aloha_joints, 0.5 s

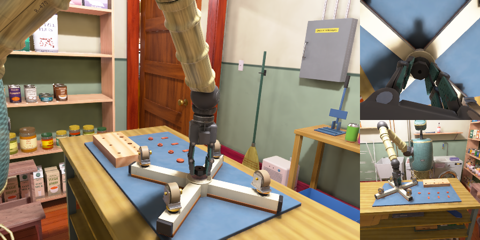R joints 141 27 12 110 -46 -42 -30, 699 -307 97, 0 0 -100, 87 -50 0, 38. Torso joints 642. Base. Camera 205 -921 449, 54 81 -25, 84 -54 5
[2.459, 0.478, 0.214, 1.919, -0.805, -0.734, -0.526, 0.34, 0.642, 0.000, 0.000, 0.000]

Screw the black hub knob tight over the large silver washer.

[2.486, 0.272, 0.042, 1.923, -0.437, -0.597, 0.255, 0.00, 0.643, 0.000, 0.000, 0.000]
